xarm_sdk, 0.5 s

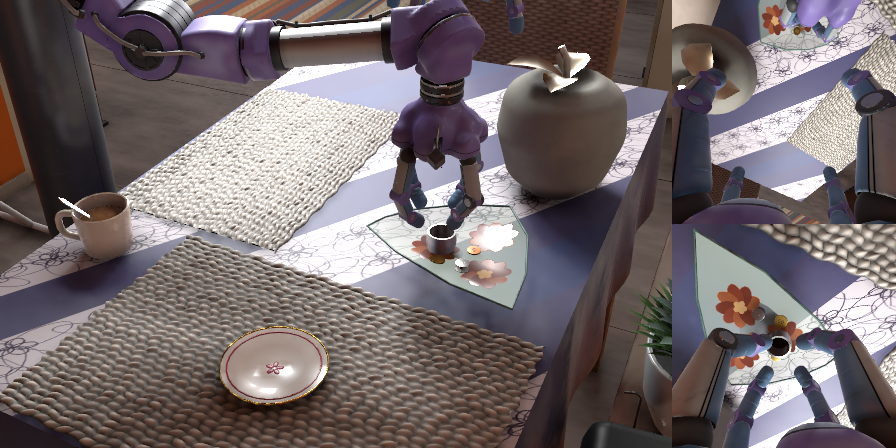R 737 -246 75, 0 0 -100, -72 69 0, 52, tips 0 -36 179, 36 0 179, 0 36 179, -36 0 179. L 737 -24 302, 0 0 -100, -46 -89 0, 195, tips 0 110 179, 110 0 179, 0 -110 179, -110 0 179. Camera 789 -1245 714, -17 81 -56, 98 18 -4
right.set_servo_cartesian([737.2, -245.8, 74.9, -180.0, -0.1, -133.9])
right.set_gripper_position(228)
right.move_thumb(0.0, -36.3, 179.2)
right.move_index(36.4, 0.0, 178.7)
right.move_middle(0.0, 35.7, 178.8)
right.move_ring(-35.7, 0.0, 178.8)
left.set_servo_cartesian([736.8, -23.8, 301.9, -180.0, 0.0, -27.5])
left.set_gripper_position(850)
left.move_thumb(0.0, 109.8, 178.8)
left.move_index(109.9, 0.0, 178.8)
left.move_middle(0.0, -109.9, 178.8)
left.move_ring(-109.9, 0.0, 178.8)

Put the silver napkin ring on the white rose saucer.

right.set_servo_cartesian([747.4, -242.1, 37.7, -179.9, -0.1, -133.9])
right.set_gripper_position(229)
right.move_thumb(0.0, -36.4, 179.3)
right.move_index(35.9, 0.0, 178.9)
right.move_middle(0.0, 36.0, 178.9)
right.move_ring(-36.0, 0.0, 178.9)
left.set_servo_cartesian([736.8, -23.7, 301.9, -180.0, 0.0, -27.5])
